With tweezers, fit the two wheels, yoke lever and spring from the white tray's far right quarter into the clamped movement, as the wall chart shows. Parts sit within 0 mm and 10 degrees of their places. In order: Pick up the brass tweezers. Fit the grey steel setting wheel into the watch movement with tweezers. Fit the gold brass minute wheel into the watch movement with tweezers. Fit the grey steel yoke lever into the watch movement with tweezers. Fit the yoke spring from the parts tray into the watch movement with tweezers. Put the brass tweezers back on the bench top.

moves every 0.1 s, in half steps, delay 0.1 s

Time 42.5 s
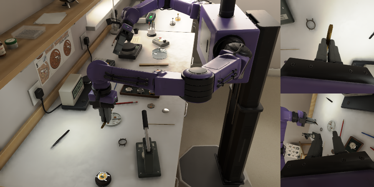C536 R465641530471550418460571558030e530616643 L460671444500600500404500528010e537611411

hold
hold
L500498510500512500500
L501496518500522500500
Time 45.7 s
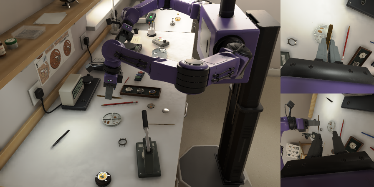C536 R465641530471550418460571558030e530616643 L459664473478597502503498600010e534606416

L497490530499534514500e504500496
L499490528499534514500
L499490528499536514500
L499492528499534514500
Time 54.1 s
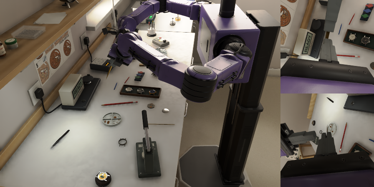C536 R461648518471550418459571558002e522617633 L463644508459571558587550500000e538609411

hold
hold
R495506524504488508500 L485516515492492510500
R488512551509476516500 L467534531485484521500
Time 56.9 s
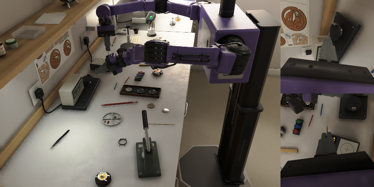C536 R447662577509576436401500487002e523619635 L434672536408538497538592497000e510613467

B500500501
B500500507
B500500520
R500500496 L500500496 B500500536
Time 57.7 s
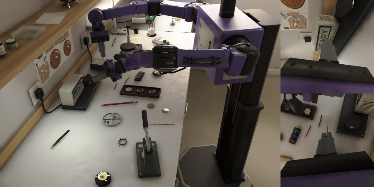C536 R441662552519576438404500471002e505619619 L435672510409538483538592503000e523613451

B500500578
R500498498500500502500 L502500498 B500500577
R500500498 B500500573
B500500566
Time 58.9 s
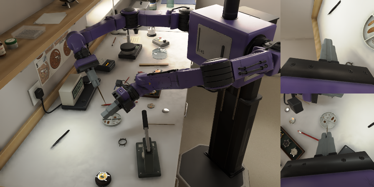C536 R445662491541576450423500437002e479619580 L455672449423538449534592517000e556613429

hold
hold
hold
R508518488 L494510488
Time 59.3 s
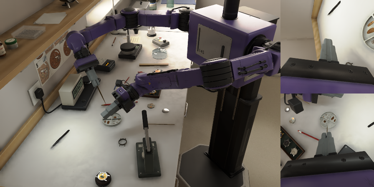C536 R445662491540576450423500437002e479619580 L455672449423538449534592517000e555613430

R515536473 L489522478
R521548465 L487536475
R519550467 L489542482
R515546475 L492542492
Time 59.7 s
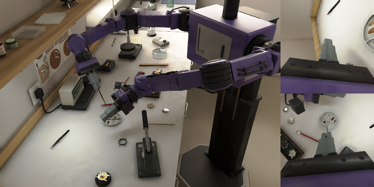C536 R446667487541576450423500437002e479622578 L453675446423538449534592517000e555616429

R511540486500502500500 L494538502
R508526492 L496524504
L500514504
hold
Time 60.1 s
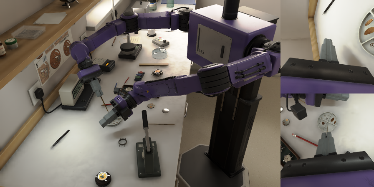C536 R448673485540576450422500437002e479624577 L452681446423538449534592517000e554619431

hold
hold
hold
hold
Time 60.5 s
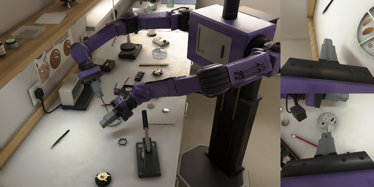C536 R448673485540576450422500437002e479624577 L453681446423538449534592517000e554619431

R500506498500500500509 L500500500
R502510494
R502510494500498500509
hold
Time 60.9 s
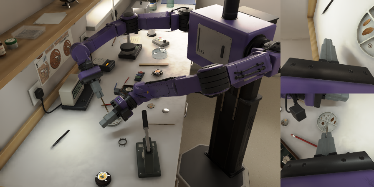C536 R448674484540576450422500437002e479625577 L452681446423538449534592517000e554619431

hold
hold
hold
hold
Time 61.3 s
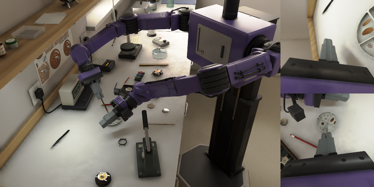C536 R448675484541576450423500437002e479625576 L452681446423538449534592517000e554619431

hold
hold
hold
R500500500
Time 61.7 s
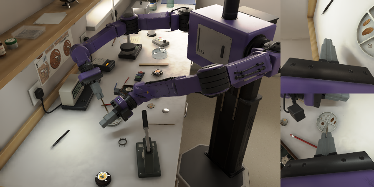C536 R448675484541576450423500437002e479625576 L452681446423538450534592517000e554619431

R500502500
hold
hold
hold
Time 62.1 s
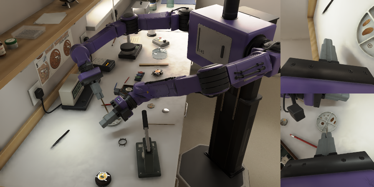C536 R448675484541576450423500437002e479625576 L452681446423538450534592517000e554619431

hold
hold
hold
hold
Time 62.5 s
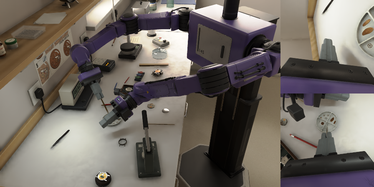C536 R448675484541576450423500437002e479625576 L452681446423538449534592517000e554619431

R500500500
R500502500
hold
hold
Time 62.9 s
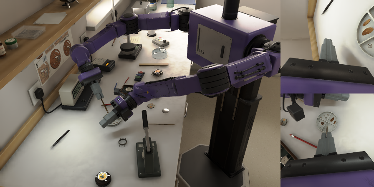C536 R448675484541576450423500437002e479625576 L452681446423538449534592517000e554619431

hold
hold
hold
hold
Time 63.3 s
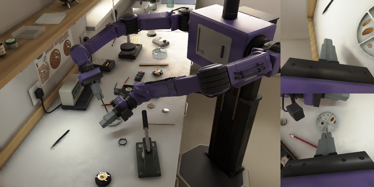C536 R448675484541576450423500437002e479625576 L452681446423538449534592517000e554619431

hold
R500500500
R500502500500502500500
hold
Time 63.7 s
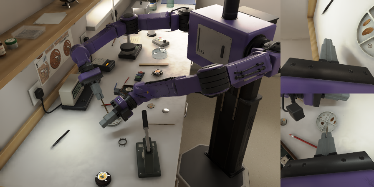C536 R448675484541576450423500437002e479625576 L452681446423538449534592517000e554619431

hold
hold
hold
hold
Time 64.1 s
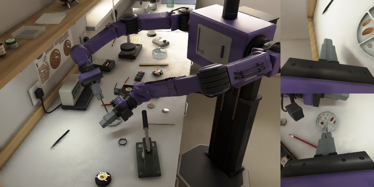C536 R448676484540576450422500437002e479625576 L452681446423538449534592517000e554619431

hold
hold
R500500500
R500502500
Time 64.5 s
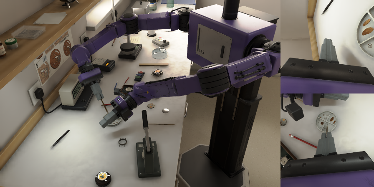C536 R448676484540576450422500437002e479625576 L452681446423538449534592517000e554619431

hold
hold
hold
hold
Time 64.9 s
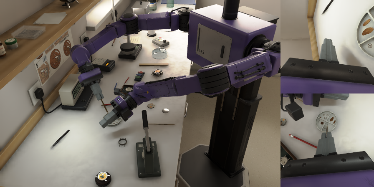C536 R448676484540576450422500437002e479625576 L452681447423538449534592517000e554619431

hold
hold
R500500500
hold
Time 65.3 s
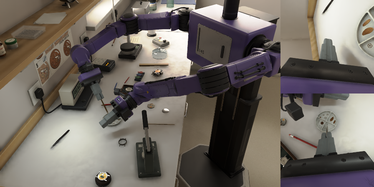C536 R448676484540576450422500437002e479625576 L452681446423538449534592517000e554619431

hold
hold
R500498500498498500500
hold
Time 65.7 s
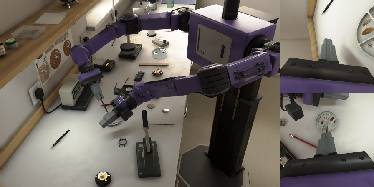C536 R448676484540576450422500437002e479625576 L452681446423538449534592517000e554619431

hold
hold
hold
hold
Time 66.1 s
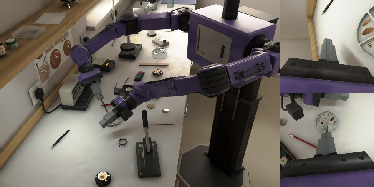C536 R448676484541576449423499437002e479625576 L452681446423538449534592517000e554619431

hold
hold
R500500500
R500502500
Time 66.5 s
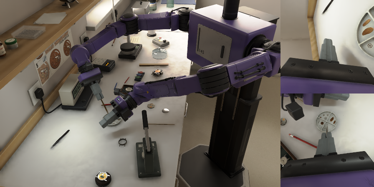C536 R448676484541576449423499437002e479625576 L452681446423538449534592517000e554619431

hold
hold
hold
hold
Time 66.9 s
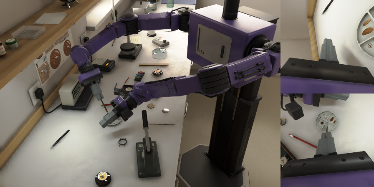C536 R448676484541576449423499437002e479625576 L452681446423538449534592517000e554619431

hold
hold
hold
R500500500500500500490
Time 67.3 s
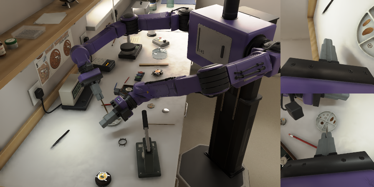C536 R448676484541576449423499437002e479625576 L452681446423538449534592517000e554619431

hold
hold
hold
hold
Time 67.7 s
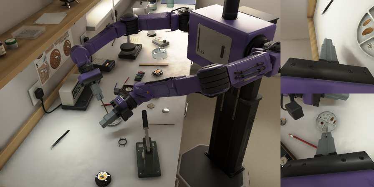C536 R448676484541576449423499437002e479626576 L452681446423538449534592517000e554619431

hold
hold
hold
hold
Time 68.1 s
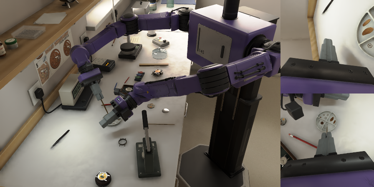C536 R448676484541576449423499437002e479626576 L452681446423538449534592517000e554619431

hold
hold
R500498500
hold
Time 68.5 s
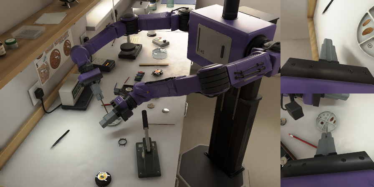C536 R448676484541576449423499437002e479626576 L452681446423538449534592517000e554619431

R500496500
hold
hold
hold
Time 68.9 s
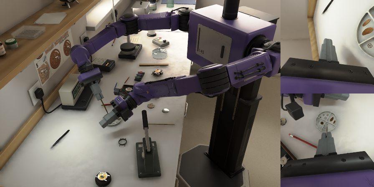C536 R448676484541576449423499437002e479625576 L452681446423538449534592517000e554619431

hold
hold
hold
R512484504502500502500 L506482494
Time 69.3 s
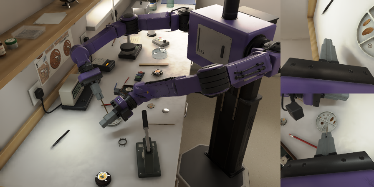C536 R448676484541576449423499437002e479625576 L452681446423538449534592517000e554619431

R526468509506500504500 L514466491500502500500
R555448516512500510500 L528456495498504500500
R583436523519500513500 L546460506498508498500
R601430526521500517500 L565468521496514496500
